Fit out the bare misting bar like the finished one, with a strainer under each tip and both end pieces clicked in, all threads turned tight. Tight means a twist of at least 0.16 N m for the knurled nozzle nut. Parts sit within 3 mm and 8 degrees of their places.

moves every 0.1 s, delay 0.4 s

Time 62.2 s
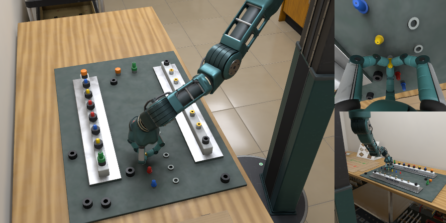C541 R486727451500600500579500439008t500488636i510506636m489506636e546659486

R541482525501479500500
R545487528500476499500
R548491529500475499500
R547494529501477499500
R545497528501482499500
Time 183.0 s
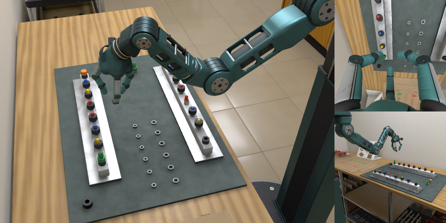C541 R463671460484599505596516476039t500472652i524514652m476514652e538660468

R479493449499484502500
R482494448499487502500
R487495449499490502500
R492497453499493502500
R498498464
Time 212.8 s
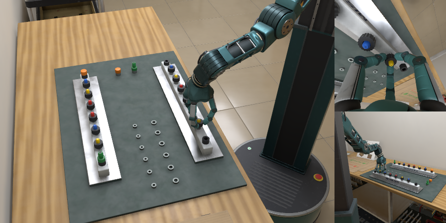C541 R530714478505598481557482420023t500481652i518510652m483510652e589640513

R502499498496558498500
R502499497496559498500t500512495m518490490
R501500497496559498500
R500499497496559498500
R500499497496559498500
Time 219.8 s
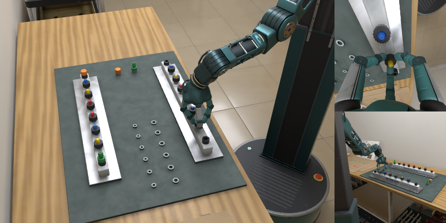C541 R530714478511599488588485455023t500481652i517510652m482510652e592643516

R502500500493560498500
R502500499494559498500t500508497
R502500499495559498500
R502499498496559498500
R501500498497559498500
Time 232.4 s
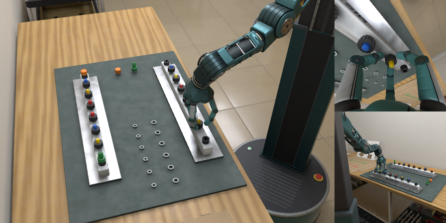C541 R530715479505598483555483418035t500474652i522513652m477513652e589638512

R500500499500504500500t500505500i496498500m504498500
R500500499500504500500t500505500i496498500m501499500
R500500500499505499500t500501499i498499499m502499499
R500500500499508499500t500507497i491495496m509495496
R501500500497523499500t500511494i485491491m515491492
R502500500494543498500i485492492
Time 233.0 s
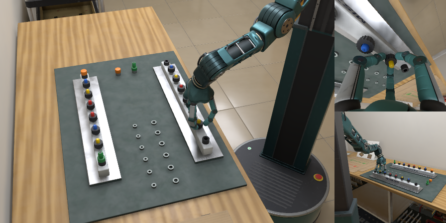C541 R530715478504598482552482417027t500479653i519511653m480511652e588638512

R502500500493555498500m514492493
R502499500493557498500t500511495i485491492m515491492
R502499499494558498500t500513495i483490491m517490491
R502499498496558498500t500514494i481489489m519489490
R501499498497559498500
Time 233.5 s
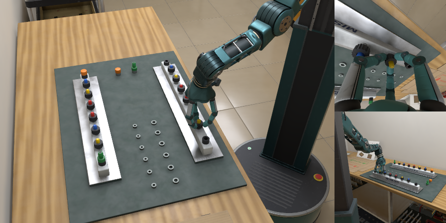C541 R531715479498597476518477404024t500481651i518510652m482511652e586636512

R501499498496559498500m519489489
R500499498496558498500i480489488
R499499498497558498500
R499499498496559497500
R498499498495559496500
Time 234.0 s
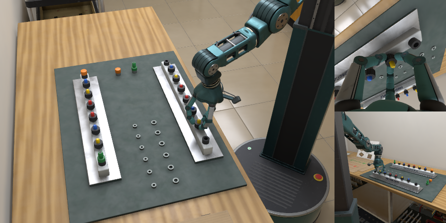C541 R531715478476596482426470440023t500482651i518510652m482511652e584634513

R498499499495558495500
R498499500494558495500
R498499500494558497500
R498499500495558498500
R499499500496559499500
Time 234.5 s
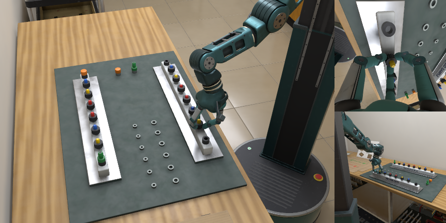C541 R531715478474596504408474529023t500482651i518510652m482510652e583635515

R499499501497559499500
R499500501497559499500
R499500501497557499500
R499500500498542499500
R500500499499520499500t500515493i482490490m518490490
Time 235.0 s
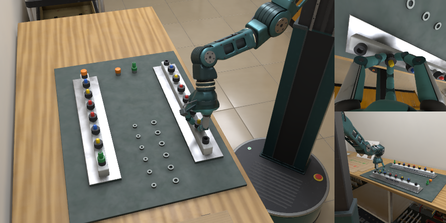C541 R531715478492599514481485597023t500481652i517510652m482510651e588642520

R500500499500506500500
hold
Rt500514493i483490491m518490491
R501500500500502500500t500507497i491495496m509495496
R501500500500503500500t500499500i499500500m500500501
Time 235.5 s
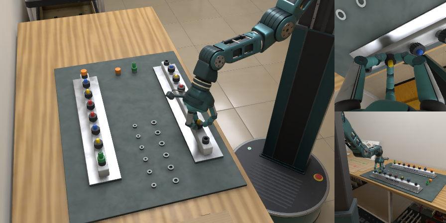C541 R530715478507599510564488576022t500481652i517510651m482510651e593646521

Rt500499500i501500500m499500500
R501501500501499500500t500498500i501501500m499501500
R501501500501496500500t500498500i501501499m498501499
R500500500500493500500t500497499i502501499m497502499
R501496500501480500500t500494500i505503500m496502500
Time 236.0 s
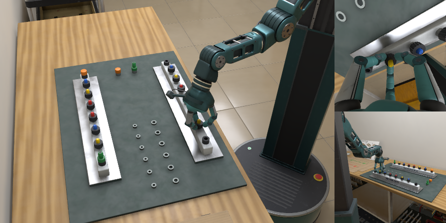C541 R530715478506599509566489574024t500481652i518510652m482511652e593647521

R501489500502462501500i505503501
R501482500503451501500i503502501m498501501
R501476500502448502500
R501479500502447502500
R501488502502447503500
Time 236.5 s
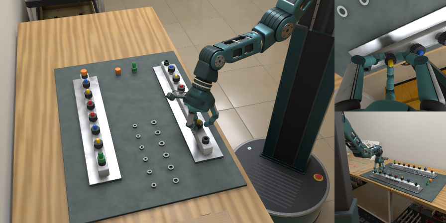C541 R531714478505599511555488583032t500476652i521512651m478513651e593646521

R501495505504448505500
R501499506505449508500
R501500507506449510500
R501501509507450512500
R499500510507450513500
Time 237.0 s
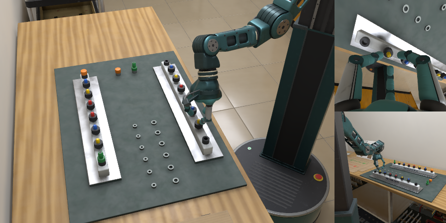C541 R531705478487598512466484593038t500473652i524514652m476514652e589643521

R499501511507450512500
R498501512507450509500
R497500512507451507500
R495500512508451504500
R495500512509450502500
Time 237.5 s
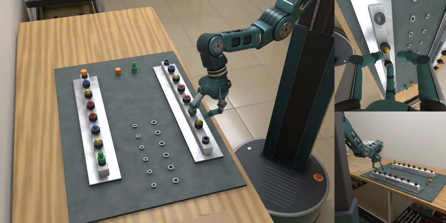C541 R530705482462592499411463527038t500473652i524514652m476514652e593647522

R495499510510450500500
R495499509510450498500
R495499508512450497500
R495500508513449496500
R496500506513449496500
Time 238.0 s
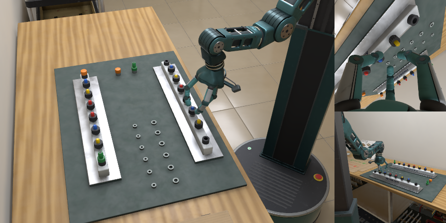C541 R528705488464590474431456443038t500473652i524514652m476514652e594649525

R497499504512449497500
R498500503509449498500
R498501502505448498500
R499505501503447499500
R499510500501447500500
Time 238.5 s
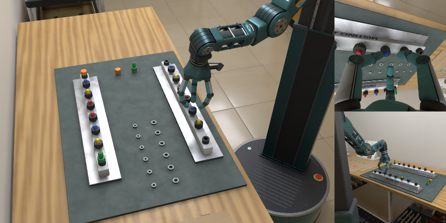C541 R526705493496597475507475403038t500473652i524514652m476514652e588643522

R500514499500447500500
R500515499500447500500
R500514499500451500500
R500511499499458501500
R500507500499471501500
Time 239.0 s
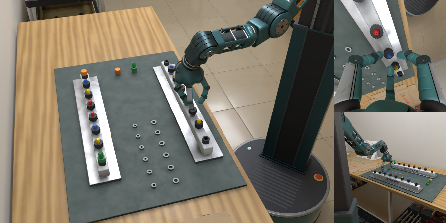C541 R526707494515598491584482449038t500473652i524514652m476514652e589644522

hold
R499500500500497500500
R500500500
hold
hold
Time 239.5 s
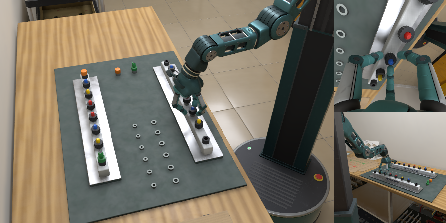C541 R526713493517598504596483521038t500473652i524514652m476514652e591647526

hold
R500500500500502500500t500502500i498499500m503498500
R500500500500504500500t500504500i496498500m504498500
R500499500500504500500m504498500
R500499500500503500500t500504500i496498500m504498500
R500500500500503500500t500504500i496498500m504498500
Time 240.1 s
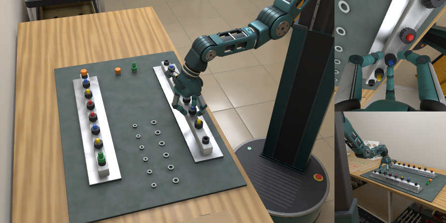C541 R526713494517598505595483527038t500473652i524514652m476514652e591647526

R500500500500504500500t500504500i496498500m504498500
R500500500500506500500t500502500i501500500m501500500
R500500500500512500500t500504498i494496497m507496496
R501501501500530500500t500509496i487492493m514492493
R501501502500548500500t500513494i482489490m518490490
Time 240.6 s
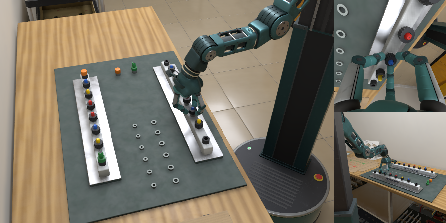C541 R526713494517598504596483521028t500478652i520511652m481511653e591647525

R501500502500557500500
R501500502500559500500i484491492
R501500502500560499500
R502500501500560499500
R502500501499559499500
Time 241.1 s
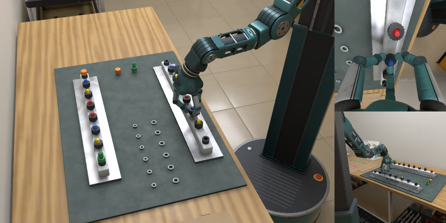C541 R526714494517598496596483479023t500480652i518510652m483510652e591646524

R502500501498559499500
R503500501497559500500
R503500500497559501500
R503500499498559500500
R503500499499559500500
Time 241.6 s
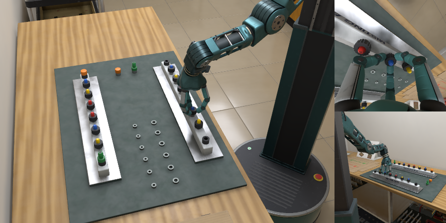C541 R526714494505598482526481405023t500480652i518510652m483510652e584638519

R502500498500560500500
R501500498500559500500
R501500497499559500500
R500500497499559500500
R500500498499560499500
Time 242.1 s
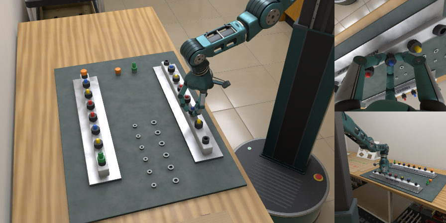C541 R526714494483597485428478434023t500481651i518510652m483510652e580634520

R499500498499560498500
R499500498498559498500
R498500498497559499500
R498499499498559500500
R498500499499559501500
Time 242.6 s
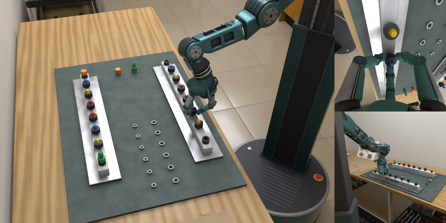C541 R527714494479598506405478523023t500481651i518510652m483510652e579635522

R498500500500560501500
R498500500500560501500
R498500500500559501500
R499500501500555501500
R499500500500535501500
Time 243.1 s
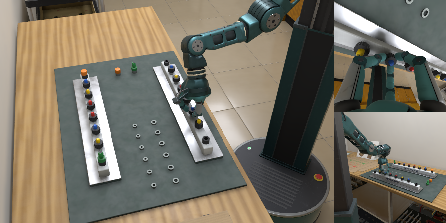C541 R526714493497598518477482596023t500481651i518510652m483510652e584642526

hold
R500499500500502500500
hold
Rt500509496i487493494m513493494
R500500500500501500500t500503499i496498498m504498498
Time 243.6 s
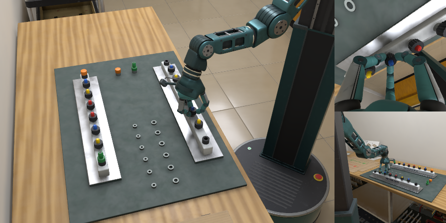C541 R526714493513598512572482567023t500481651i518510652m483510652e590647527

R500500500500502500500t500499500i501500500m499500500
R500499500500498500500t500499500
R500499500500490500500t500498500i501501500m499501500
R501499500500471500500t500498500i502501500m498501500
R502499499501451500500t500498500
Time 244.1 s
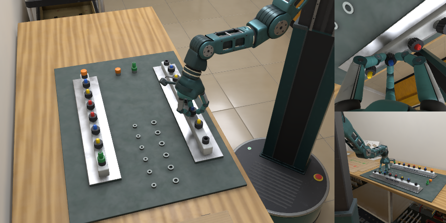C541 R526714493513598511574483565024t500480652i518510652m483510652e590647527

R502499499500441500500
R502499500500440499500t500499500i501501500m498501500
R501499500500440499500t500498500m498501500
R501500500500439500500m498501500
R501500501501439501500
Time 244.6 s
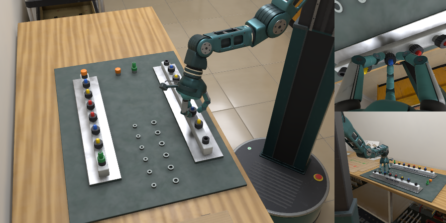C541 R526713493507598516543482589030t500477652i521512652m480511652e589646527

R501500501502440502500i501500500
R502499501502440502500
R501499501501440502500
R501500501501440501500
R500500502501440500500
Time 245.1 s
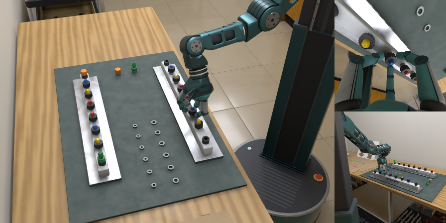C541 R527713494490598516448481583034t500475652i522513652m478513652e582639525

R500500502500440500500
R499499501500440500500
R499500501500440500500
R498500500501439499500
R499500500502439499500
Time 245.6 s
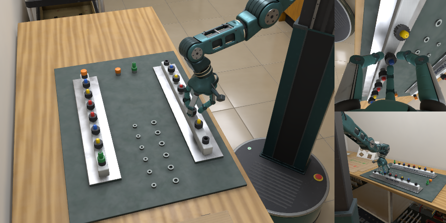C541 R527713494478597496405477480035t500474652i522513652m478513653e579634521

R498500499503440500500
R499501499503440500500
R499500499503440501500
R499500499502440501500
R500500499501440501500
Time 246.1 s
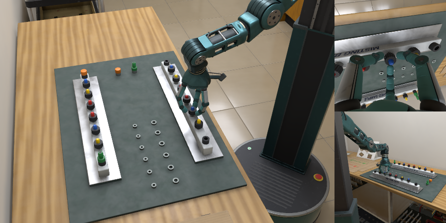C541 R526713494495598479476478405035t500474652i522513652m478513653e581635519

R500500499500440500500
R500501499500440500500
R499501499500440500500
R500502499500444500500
R499501499500464501500
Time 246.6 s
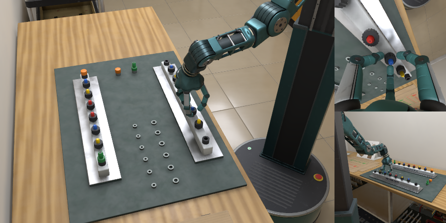C541 R526713494514598489574482436035t500474652i522513652m478513653e588643521

hold
R500500501499498500500
hold
R500500501500500500500
Rt500502500i498499500m503499500
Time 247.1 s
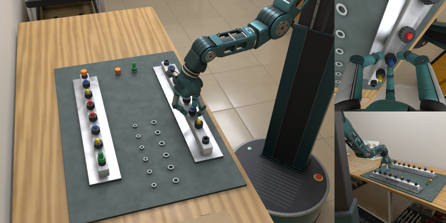C541 R526714493517598504596482522035t500474652i522513652m478513653e591647525

R501500500500502500500t500504500i496498500m504497500
R501500500500503500500
R500500500500503500500t500504500i496498500m505497500
R500500500500504500500t500504500i496498500m505497500
R500500500500506500500t500499500i499499499m501499499
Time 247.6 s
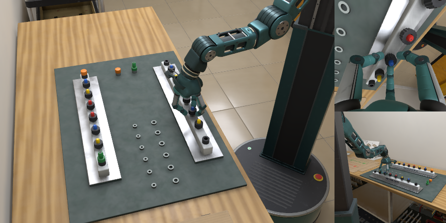C541 R525714494517598505595483527034t500475652i522513652m478513653e591647526

R500500501500512500500t500504498i492496496m508496496
R500500501500530500500t500510495i486492492m514492492
R500500502501548500500t500514494i483490491m518490490
R500500502501557500500
R501500502500560500500i485491492
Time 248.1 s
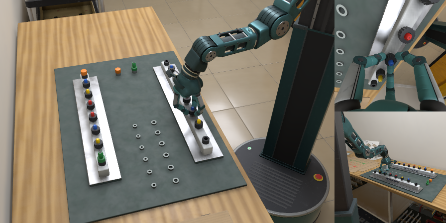C541 R526714494517599503597483520026t500479653i519511653m482510653e591647525

R501499502500560500500
R501499501500560500500
R501500501499560499500
R502500501497560499500
R502499501497559500500
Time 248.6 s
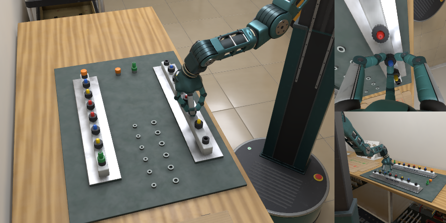C541 R526714494515598492586482451023t500480652i517510651m483510652e589644522

R502499501497559500500
R502500500498560500500
R502500499499560500500
R502499499500559500500
R502500499500559500500
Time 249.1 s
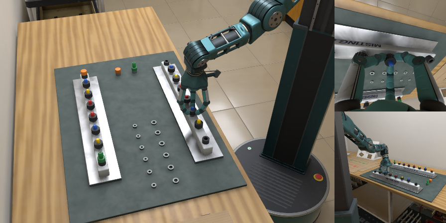C541 R526714494496598480485479403023t500480651i517510652m483510652e581635519

R501500498500560500500
R501500498500560500500
R500500498499559500500
R499500498498559499500
R499499499498560498500
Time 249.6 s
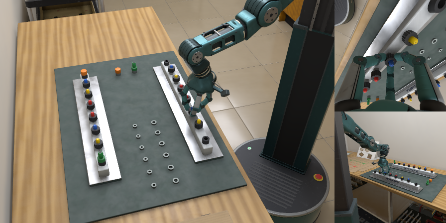C541 R526714494480598491411478459023t500480651i517510652m483510652e578633520

R499500499498560499500
R499500499498560500500
R499500500498560501500
R498500500499560501500
R498500500501560501500
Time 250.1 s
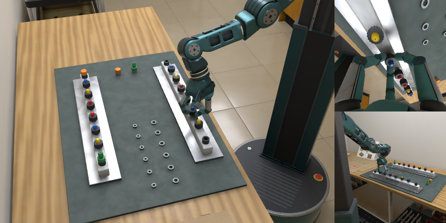C541 R526714494487598514430481569023t500480651i517510652m483510652e580636524

R498500500501560502500
R499500500501556502500
R499499500500536502500
hold
hold
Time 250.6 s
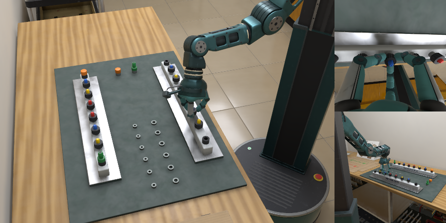C541 R526714494505598517519482597023t500480652i517510652m483510652e587644527

hold
R500499500501501501500t500506497i492495496m509494495
R500499500500502500500t500499500i499500500m501500500
R500499500500498500500i501500500m499500500
R500499499500490500500t500499500i501501500m499501500
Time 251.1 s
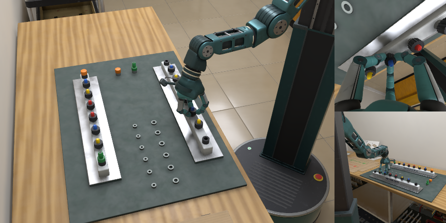C541 R526714494514598511573482566023t500480652i517510652m483510652e590647527

R501499499500470500500t500499500i502501500m498501500
R501499500500451500500t500498500m498501500
R501499500500442500500t500497499i502501499
R501499500500440500500t500498500
R501499500500439500500i501501500m498501500
